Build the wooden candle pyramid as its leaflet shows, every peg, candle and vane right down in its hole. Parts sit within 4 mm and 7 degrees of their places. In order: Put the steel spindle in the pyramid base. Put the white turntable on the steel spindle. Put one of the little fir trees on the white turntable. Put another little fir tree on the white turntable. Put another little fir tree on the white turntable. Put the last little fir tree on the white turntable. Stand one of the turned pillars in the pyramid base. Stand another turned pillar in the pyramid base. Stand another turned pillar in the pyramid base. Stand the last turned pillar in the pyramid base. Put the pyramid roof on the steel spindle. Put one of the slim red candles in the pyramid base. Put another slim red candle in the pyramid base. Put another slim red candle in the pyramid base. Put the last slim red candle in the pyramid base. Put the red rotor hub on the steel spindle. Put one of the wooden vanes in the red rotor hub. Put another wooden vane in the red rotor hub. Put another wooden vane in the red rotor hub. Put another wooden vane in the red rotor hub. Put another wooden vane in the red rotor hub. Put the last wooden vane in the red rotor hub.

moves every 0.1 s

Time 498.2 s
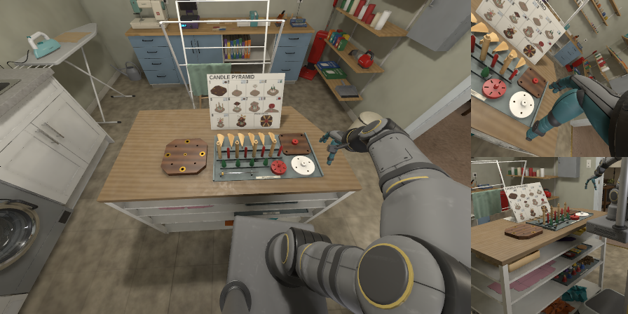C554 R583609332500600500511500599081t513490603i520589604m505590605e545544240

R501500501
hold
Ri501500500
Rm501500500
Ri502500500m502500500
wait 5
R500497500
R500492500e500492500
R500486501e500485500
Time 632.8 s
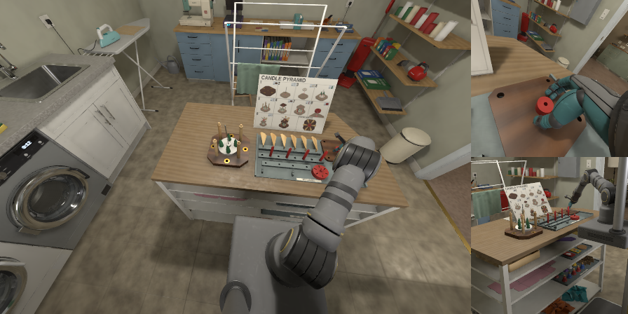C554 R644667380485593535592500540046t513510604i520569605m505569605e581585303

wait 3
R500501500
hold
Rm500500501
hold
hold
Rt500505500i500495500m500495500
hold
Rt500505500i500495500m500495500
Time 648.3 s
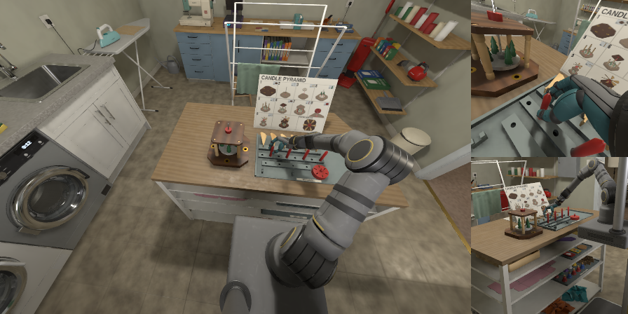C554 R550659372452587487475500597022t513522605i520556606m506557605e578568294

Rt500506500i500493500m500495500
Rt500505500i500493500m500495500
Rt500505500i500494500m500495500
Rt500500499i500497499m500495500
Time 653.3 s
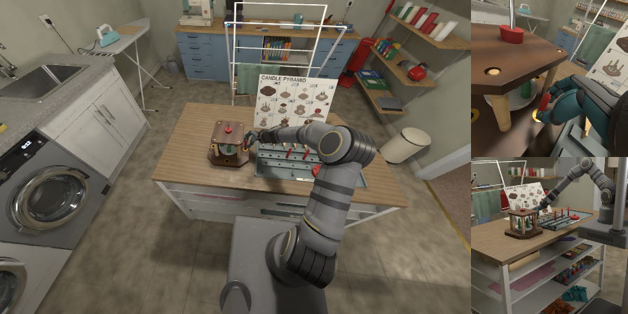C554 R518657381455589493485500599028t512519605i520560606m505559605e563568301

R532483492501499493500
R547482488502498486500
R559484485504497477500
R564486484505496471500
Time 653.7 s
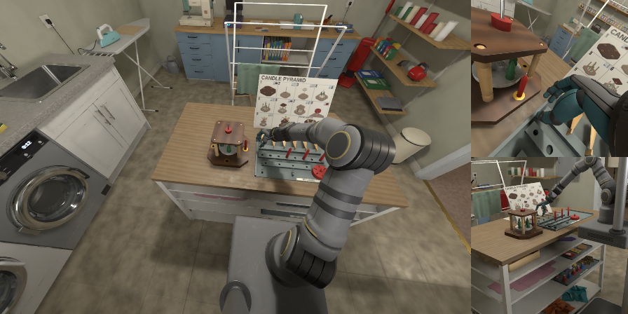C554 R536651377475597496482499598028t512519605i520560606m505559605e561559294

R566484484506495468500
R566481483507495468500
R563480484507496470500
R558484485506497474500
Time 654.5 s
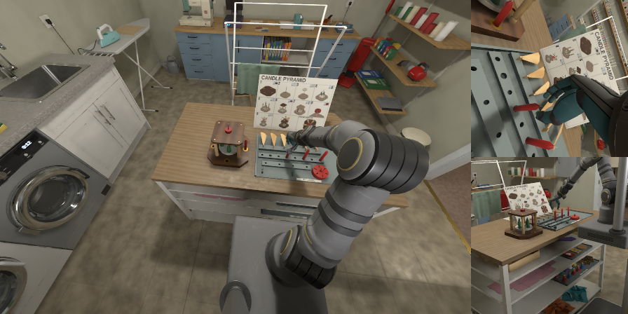C554 R571646369524597507475499597028t512519605i520560606m505559605e558550281

hold
R500500500
hold
R500503500500500499500
R500509500
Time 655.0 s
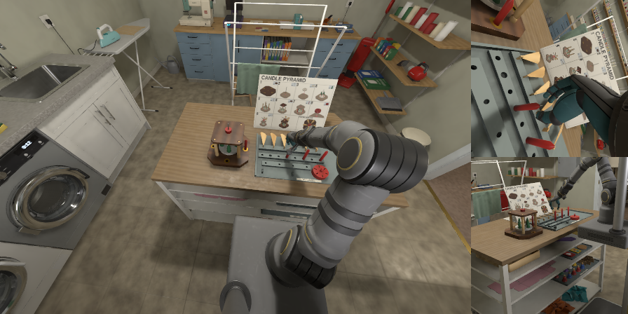C554 R571647369525597507475499597028t512519605i520560606m505559605e558551282

R500518500500500499500
R500525501500500499500
R500526501
R500521500
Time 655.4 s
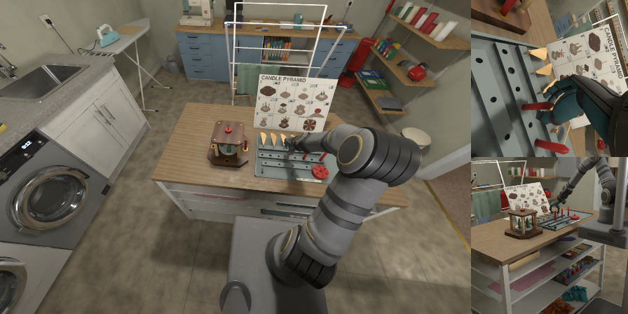C554 R571656369526596507475500597028t512519605i520560606m505559605e562554286

R500513500
R500506500
hold
hold
Rt500504500i500495499m500497500
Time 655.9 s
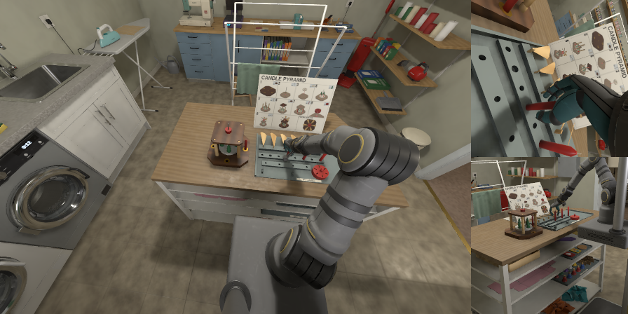C554 R571658369526596507475500597028t512519605i520560606m505559605e564556287

Rt500506500i500493499m500495500
hold
Rt500505500i500495500m500495500
Rt500505500i500496500m500495500
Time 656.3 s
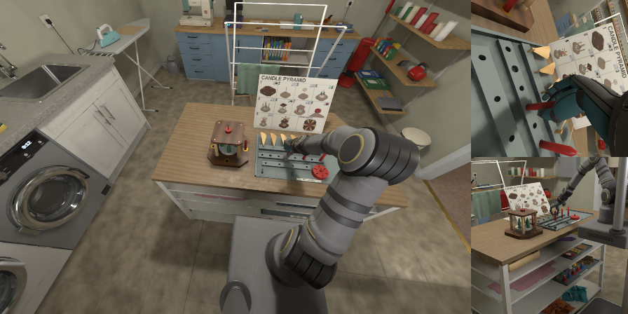C554 R571658369526596507475500597015t513525605i520552605m505553605e564556287

Rt500505500i500496500m500495500
Rt500505500i500495500m500495500
Rt500501500m500495500
Rt500502499i500498500m500499499
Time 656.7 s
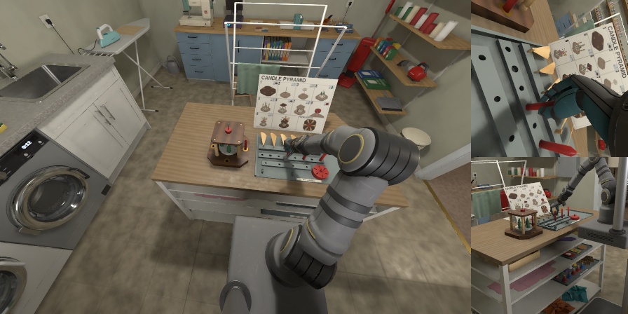C554 R571658369526596507475500597009t512527605i520548606m505549606e564556287

Rt501507498m500498498
Rt501512497i499498499m500497498
Rt501510497
R501499500i499496498m500495498
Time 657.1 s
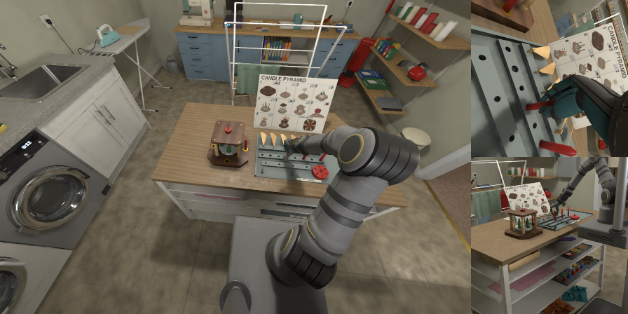C554 R571658369526596507475500597007t513530605i520549606m505550605e564556287

R501493500
R498485499500499500500
R484478495500491500500
R467476490500482500500
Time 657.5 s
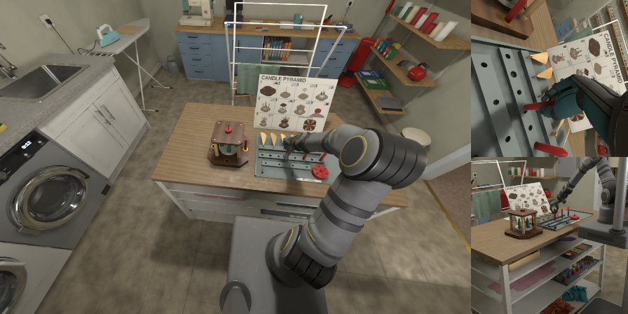C554 R567652368526596509469500595007t513529604i520548605m506550605e562553284

R452477485500474500500
R443480483500469500500
R439481482500466500500e506495482
R438482482499466501500e504497487
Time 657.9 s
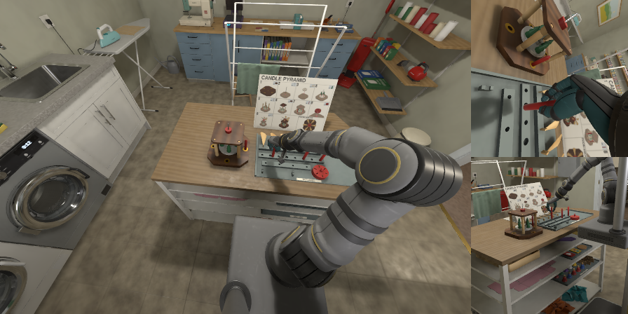C554 R549646363522596517439500579007t513529604i520548605m506550605e564550276

R437482482499466501500e503498492
R437482482500465501500e503500497
R438482482500465501500e501501502
R438483482500465501500e500503507
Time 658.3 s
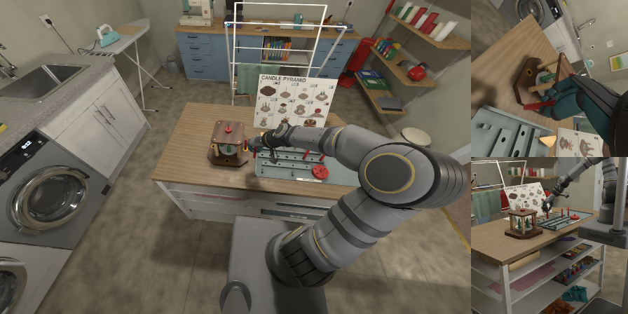C554 R522638355511596525408500539007t513529604i520548605m506550605e564549274

R438486485499466501500e500506516
R439492489499467501500
R445504500499471501500
R454517510500475501500
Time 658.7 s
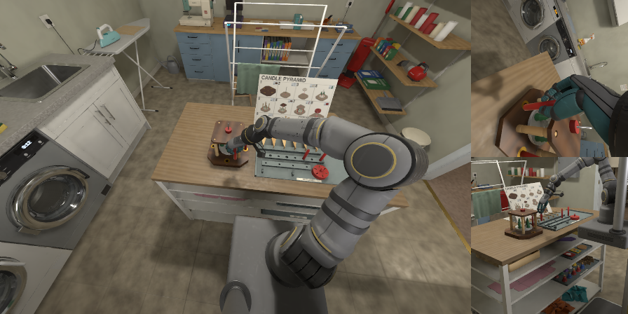C554 R499637353500596526400500499007t513529604i520548605m506550605e564553283

R467528518500483501500
R479533522500489500500
R489530519
R495522514501498500500
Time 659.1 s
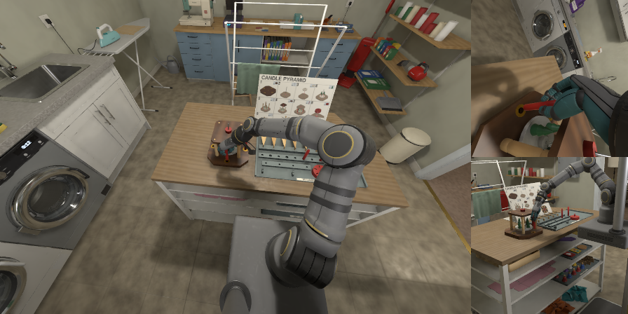C554 R491648359497597526401500486007t513529604i520549605m506550605e561564299

R498511508
hold
hold
hold
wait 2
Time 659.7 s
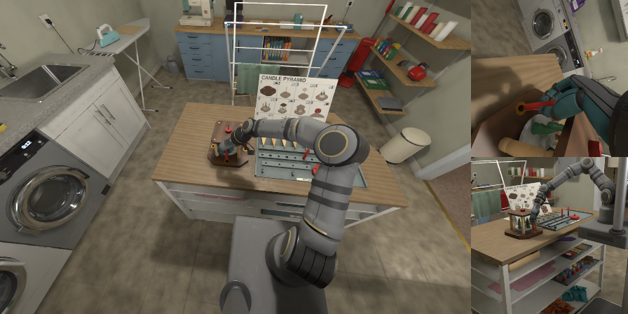C554 R491650361496596527401500485007t513529604i520548605m506550605e561567302

R502503501499500501500
R503506501499500502500
R503507502499500502500
R502505501499500501500
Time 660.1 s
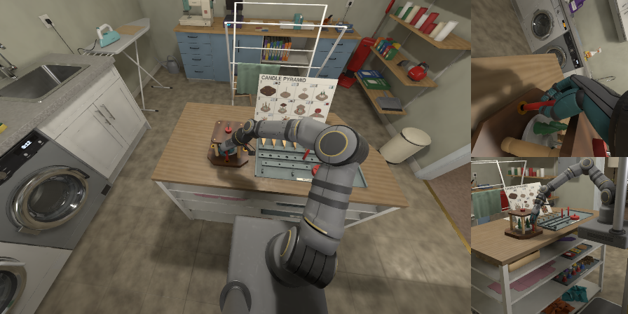C554 R491652361495597526401498485007t513529604i520548605m506550605e562568303

R501504501
R500504500
R500504500
R501505500
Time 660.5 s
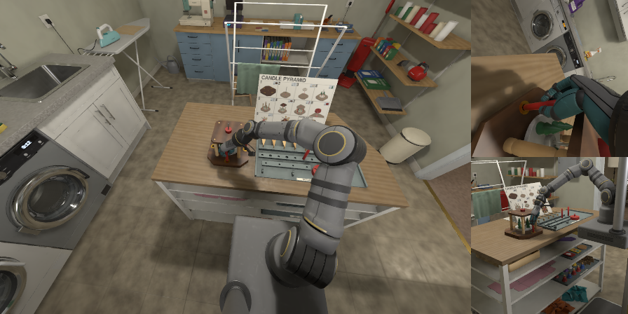C554 R491654362494597525401498485007t513529604i520549605m506550605e562570303

R501507500
R501508500
R501508500
R501506500
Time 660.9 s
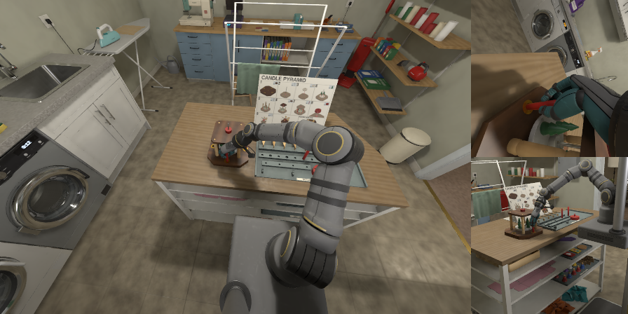C554 R491657362494597525401498485007t513529604i520548605m506550605e562571305

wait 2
Rt500506498i499497499m499496499
Rt500502500i500499500m500499500
Rt500499500i500501500m500501500
Rt500499500i500502500m501502500
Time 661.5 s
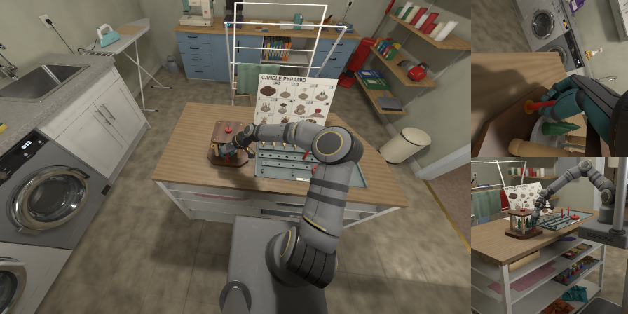C554 R491657362494597525401498485009t513528605i520549605m505550605e562572305

Rt500498500i500502500m500502500
Rt500498500i500503500m500503500
Rt500495500i500506500m500505500
Rt500492500i500508500m500507500
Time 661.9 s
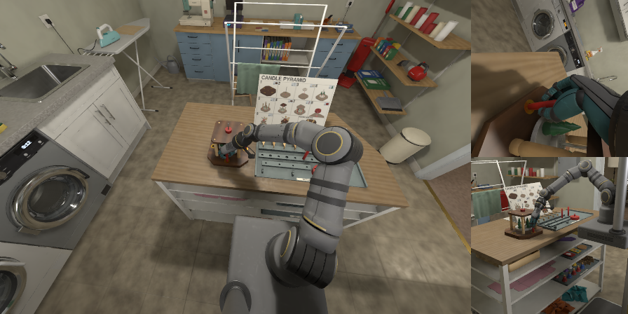C554 R491658362495597525401498485015t512525605i520553605m506554605e562572305

Rm500506500
Ri500504500
hold
hold
R500499499
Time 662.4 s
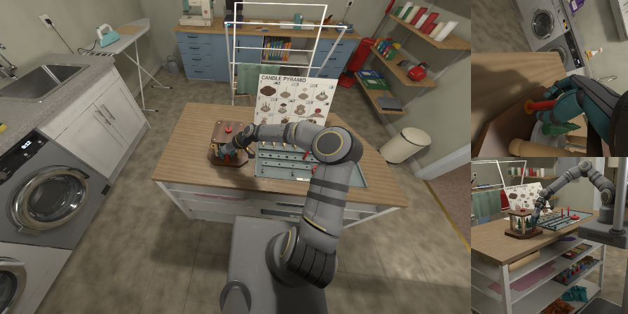C554 R491658362494597525401498485028t512519605i520559605m506560605e562572305

R500495494
R502489487500501500500
R515483480500506500500
R531481477500512500500
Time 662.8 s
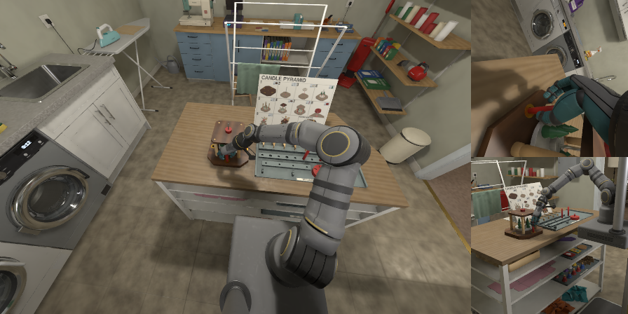C554 R493654357495597525401498488028t512519605i520559605m506560605e564567301

R549484481499519500500
R561490487499523500500
R568493491499526500500
R569494492499527500500
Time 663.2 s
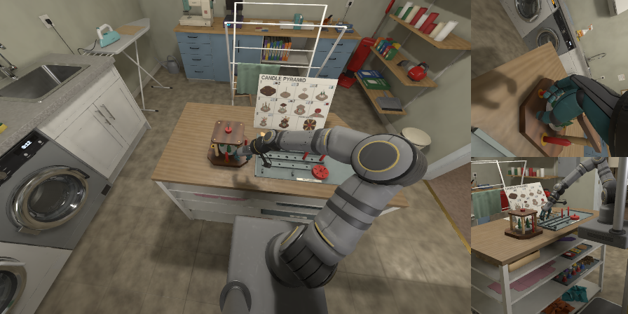C554 R510650352501597526401498512028t512519605i520559605m506560605e573558285

R569494493499527500500
R569494493499526500500
R569494493500526500500
R569494493500526499500
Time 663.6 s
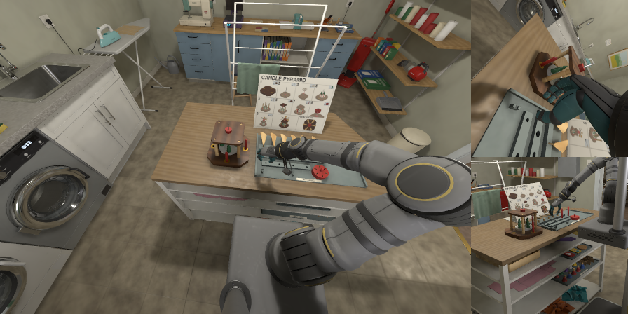C554 R540647349510597523413498549028t512519605i520559605m506560605e578554269

R569495493499527499500
R569495494499527499500
R569494494499527499500e490493482
R569494494500526499500e490493487
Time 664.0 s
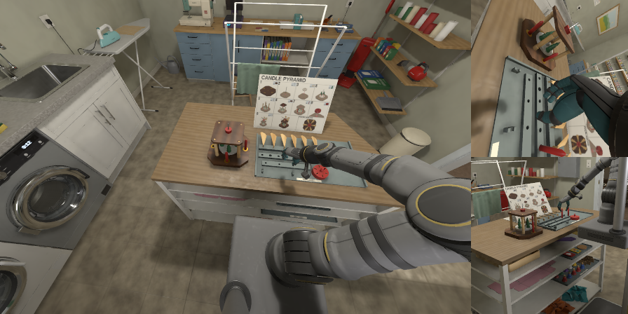C554 R567645346518597517436498576028t512519605i520559605m506560605e576551258

R569494494500526500500
R569494494500526500500
R569494494499527500500
R569493494499527499500
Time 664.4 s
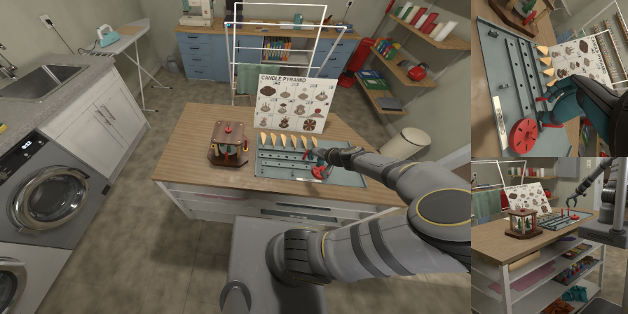C554 R593643343522597510465498594028t512519605i520559605m506560605e574550256

R569493494499527499500
R569494494500527499500
R569494494500526499500
R569494495499526499500
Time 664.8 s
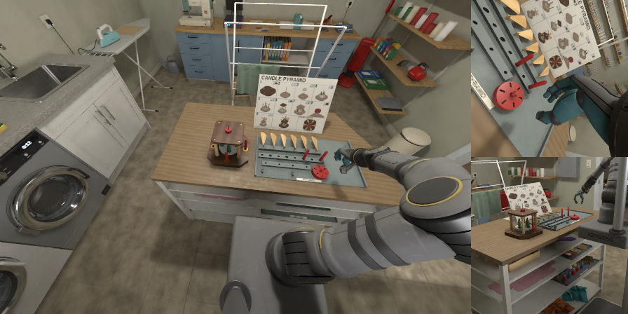C554 R616641341524597502496499600028t512519605i520559605m506560605e574550261

R569494495499526499500
R569494495499527499500
R567494494500526499500
R561494495499524499500
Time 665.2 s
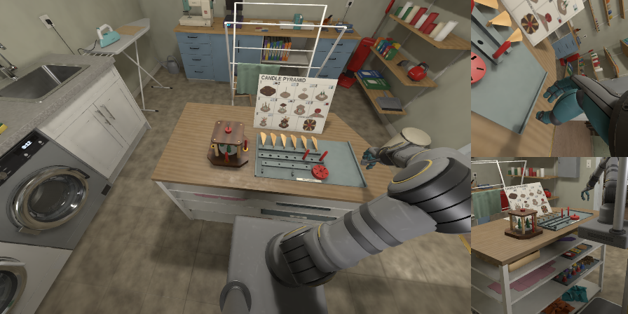C554 R646638338523597492534500594028t512519605i520559605m506560605e578554270

R546496497499518498500
R530497499499512498500
R515499500
hold
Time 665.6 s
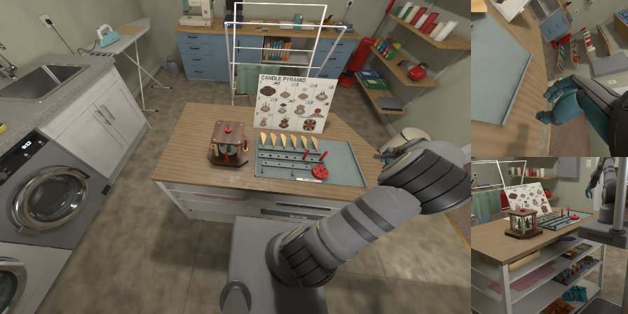C554 R659637336522597487550500586028t512519605i520559605m506560605e580558277

R501500500
R500500500500500500500
hold
hold
R499500501 B500503500
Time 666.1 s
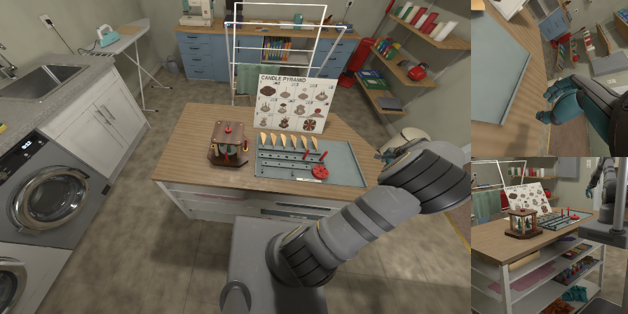C554 R660637336522597487551500586028t512519605i520559605m506560605e580559277

B502510500
B504521500
B506532500
B508542499
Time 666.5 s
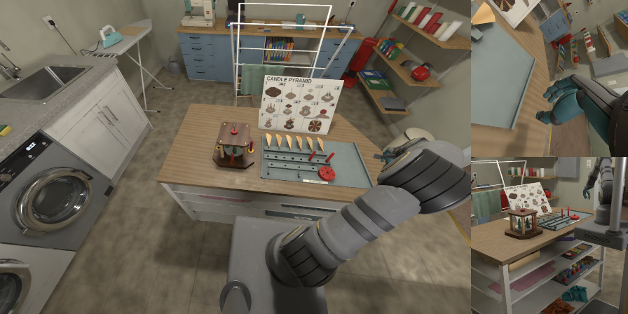C554 R659637336522597487550500586028t512519605i520559605m506560605e582559276

B510550499
B511557499
B512562499
B512565499
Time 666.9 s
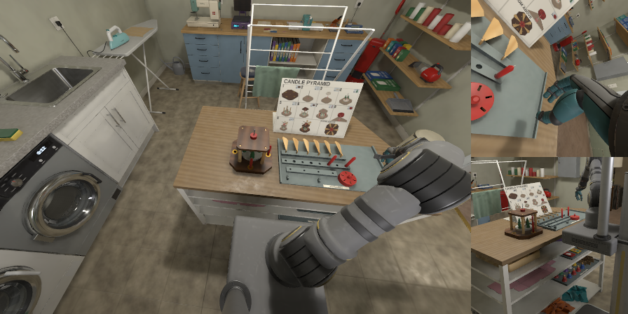C554 R659637336522597487551500586028t512519605i520559605m506560605e584559276

B512566500
B512565500
B512562499
B511557499
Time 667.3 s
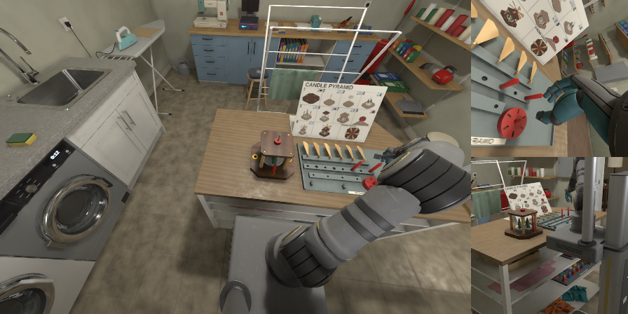C554 R659637336522597487551500586028t512519605i520559605m506560605e584558276

B509549499
B507540499
B506531500
B504520500
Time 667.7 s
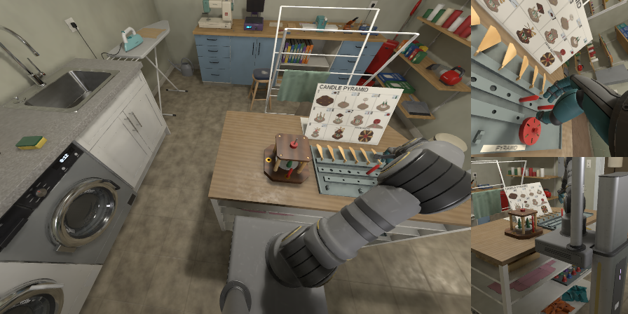C554 R660637336522597487551500586028t512519605i520559605m506560605e582558276

B502509500
hold
hold
hold
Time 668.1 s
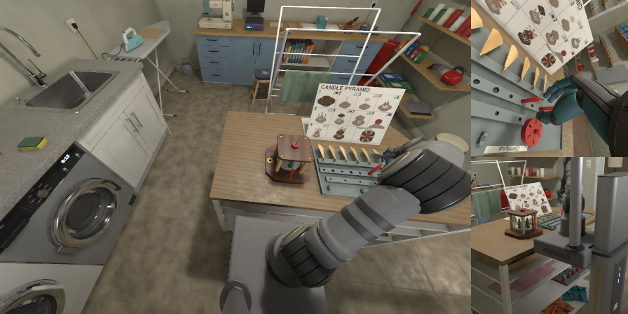C554 R659637336522597487551500586028t512519605i520559605m506560605e580559277

hold
hold
hold
R505502504
R511506509
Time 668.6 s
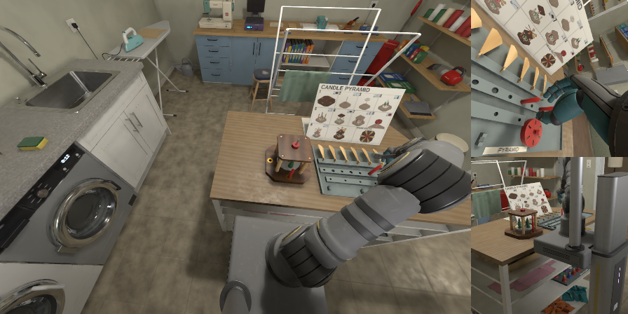C554 R660637337522597487551500586028t512519605i520559605m506560605e581559277

R520514515
R525521519
R522522516
R514518510500500499500
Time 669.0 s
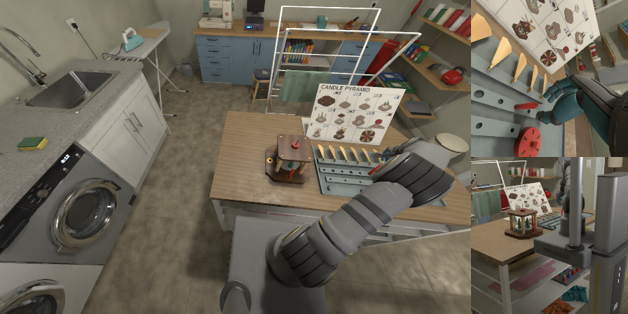C554 R668645343521597487550501586028t512519605i520559605m506560605e588568282

R506510504
R502504502
hold
hold
hold
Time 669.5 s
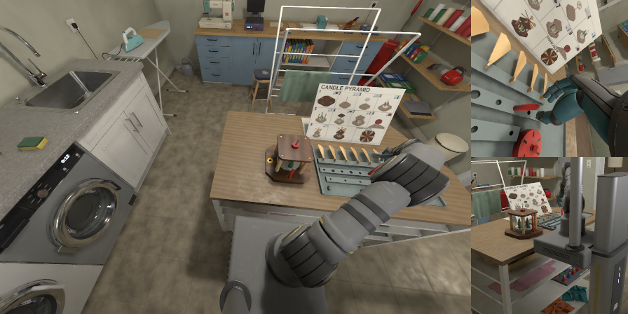C554 R670646344522597487550500586028t512519605i520559605m506560605e589571284

R500505500
R500512500
R500522500
R500526500499500499500
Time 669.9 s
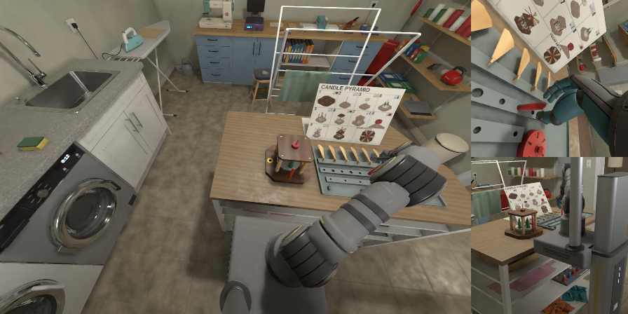C554 R670652344522597487551500586028t512519605i520559605m506560605e590573284

R499524500
R499518500
hold
R500503500
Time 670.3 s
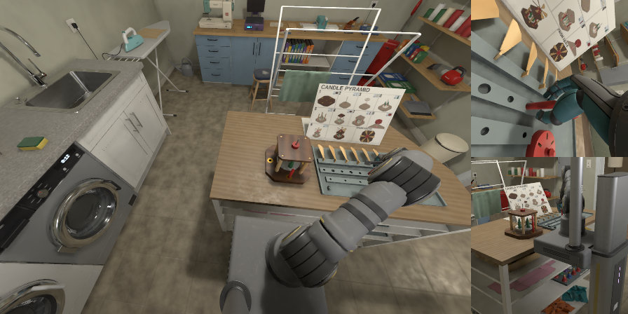C554 R669658343523596486550500586028t512519605i520559605m506560605e591576285

R500500500
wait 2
Rt500506500i500496500m500495500
hold
Rt500506500i500496500m500495500
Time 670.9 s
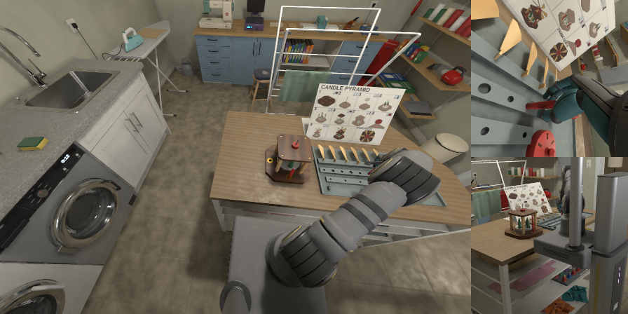C554 R669658343523596486550500586020t512523605i520556605m506555605e592576285

Rt500505500i500496500m500494500
Rt500505500i500496500m500495500
Rt500505500i500495500m500494500
Rt500505500i500495500m500494500
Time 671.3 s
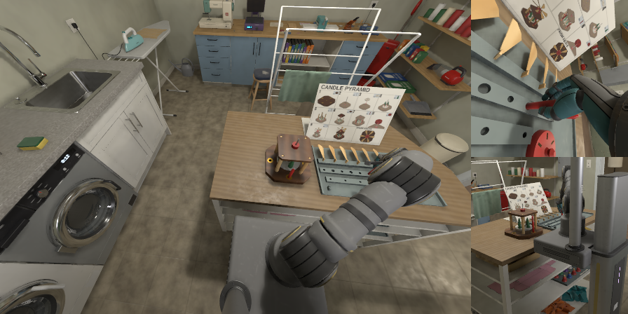C554 R669658343523596486550500586010t513528605i520551605m506550606e592576285

Rt500501500i500495500m500498500
Rt500502499i500498500m500498499
Rt501507498i499499499m499497498
Rt501511497i499498499m499495498
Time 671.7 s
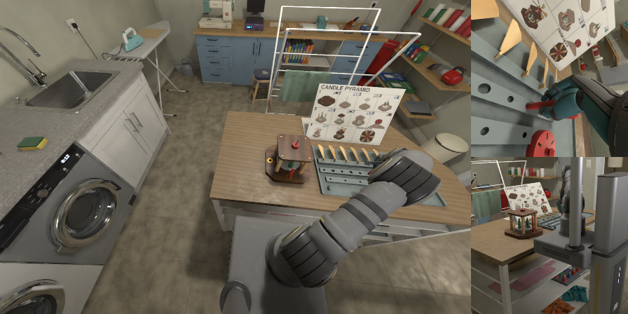C554 R669658343523596486550500586008t513528605i520550605m505548606e592576285

Rt501509497i499498499m500496498
R500496500t500507498
R500488501
R493480507500502500500
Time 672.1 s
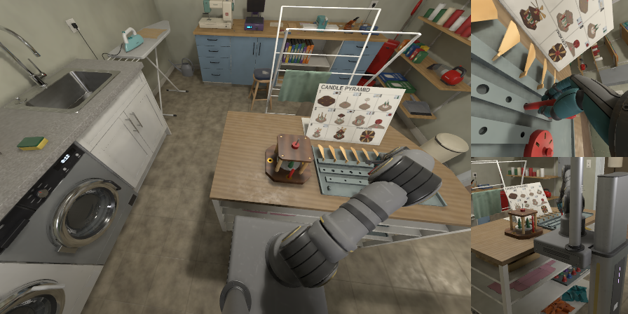C554 R669657343523596486550500586007t513529605i520550605m506548606e591575285

R481475520500506500500
R467475533500510500500
R458476542500513500500t500508498i499497499
R454478545500515500500i499496499
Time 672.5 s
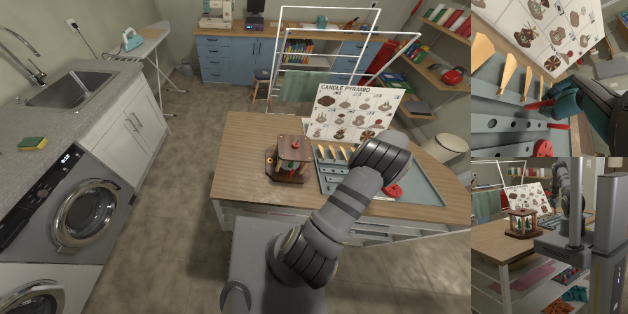C554 R659648354521596484560500580007t513529605i520550605m506548605e579570294

R452480546500516500500t500509497m499496498
R450482545500516500500
R447484542499516500500
R443488538499516500500i499495498
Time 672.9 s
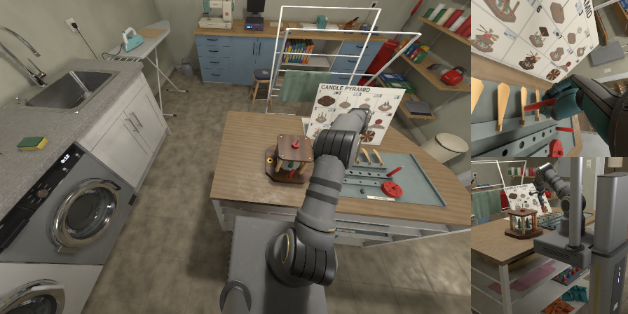C554 R638640372516596479577501564007t512530604i520551606m505548605e562573306

R440491533499517499500
R437496527500517499500
R436500521500517500500
R434504516500516500500
